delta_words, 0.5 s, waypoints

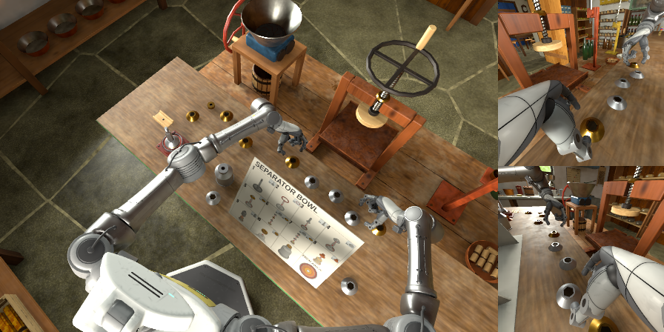R 430 1105 303, -50 87 -6, -9 2 100, 38, tips 13 13 128, 16 88 129, 7 47 80, -11 43 71. L 180 1104 563, 10 87 -49, -97 -2 -23, 38, tips 13 -14 127, 16 -88 129, 7 -47 80, -11 -43 72. Base. Camera 1155, 0 91 41, 100 0 0

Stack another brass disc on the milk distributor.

R right 0 open 1t500500500i500500500m500500500r500500500 L right 5 down 40 near 23 tipaway 0 close 1t499500501i500500500m500500500r500500500
